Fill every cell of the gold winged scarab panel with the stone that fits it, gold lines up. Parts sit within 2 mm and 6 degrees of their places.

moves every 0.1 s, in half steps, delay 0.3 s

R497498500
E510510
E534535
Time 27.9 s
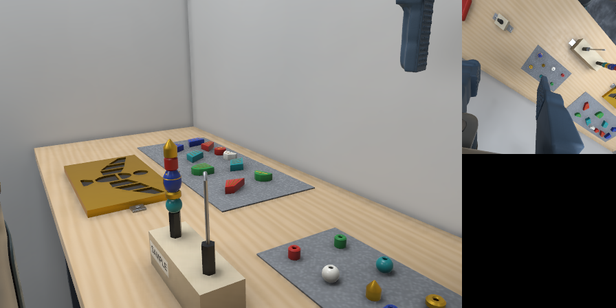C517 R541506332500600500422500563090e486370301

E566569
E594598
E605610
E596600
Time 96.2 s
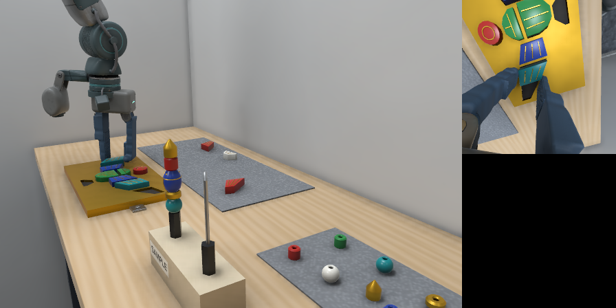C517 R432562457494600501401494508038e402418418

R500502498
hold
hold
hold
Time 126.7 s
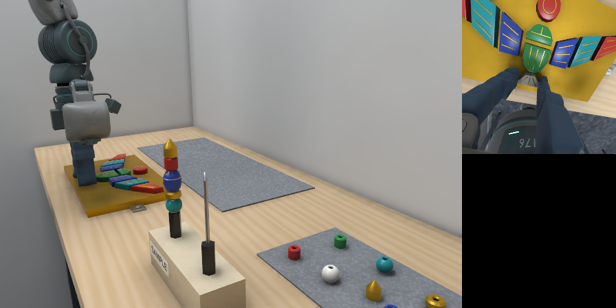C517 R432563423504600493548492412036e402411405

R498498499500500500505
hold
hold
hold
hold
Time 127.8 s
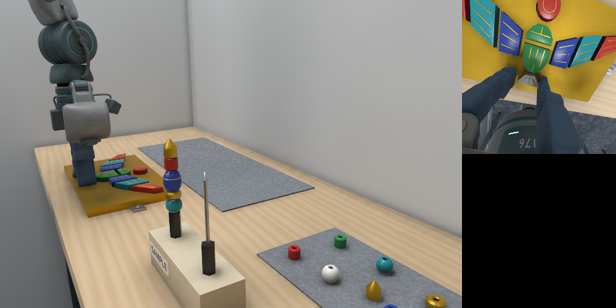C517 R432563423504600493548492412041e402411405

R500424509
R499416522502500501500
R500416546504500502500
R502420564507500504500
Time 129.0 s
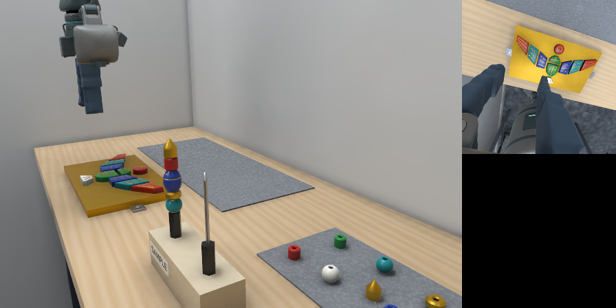C517 R432531443500600500548500412059e385401395

hold
hold
hold
hold
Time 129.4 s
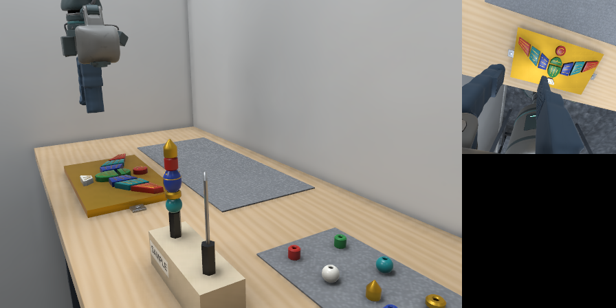C517 R432532443500600500548500412059e385401395

hold
hold
hold
hold
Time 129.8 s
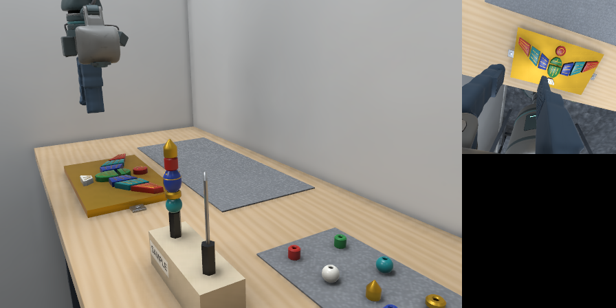C517 R432532443500600500548500412059e385401395

hold
hold
hold
hold
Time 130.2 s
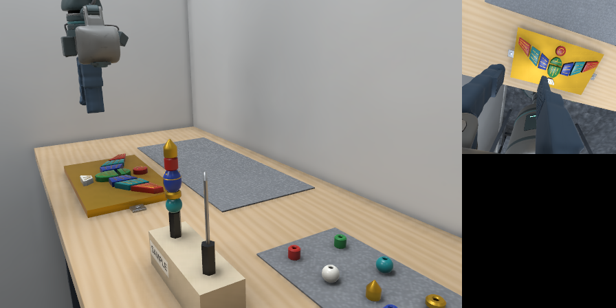C517 R432532443500600500548500412059e385401395

done
